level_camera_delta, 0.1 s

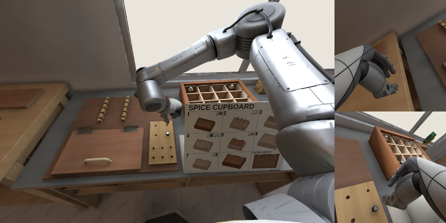R 17 466 402, 0 100 1, 71 -1 70, 13, tips 15 30 134, 17 72 135, 7 46 80, -11 43 71. L -631 363 298, 0 100 0, 31 0 -95, 24, tips 15 -30 134, 26 -70 135, 6 -70 136, -11 -44 71. Base. Head -13 46. Camera 585, 0 72 69, 100 0 0

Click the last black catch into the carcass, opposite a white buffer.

R489524476499490500501t500500500i500500500m500500500r500500500 L500500500500500500499t500500500r500500500 B500500500
